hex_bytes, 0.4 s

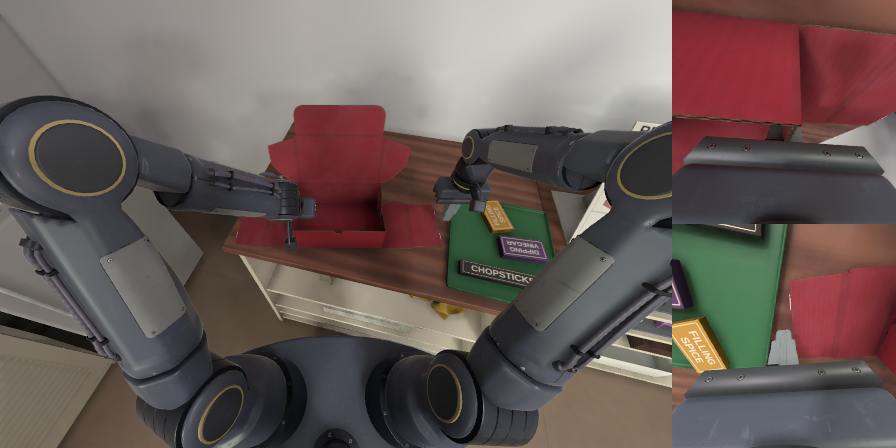R 292 563 421, 0 100 0, -100 0 1, 0. L -106 584 447, 0 85 53, -100 0 0, 2. Base. Head 0 55. Camera 1405, 0 82 57, 100 0 0

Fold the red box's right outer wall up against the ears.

7FD7F6805800800800FFD800800800800800800FFF800800800800800
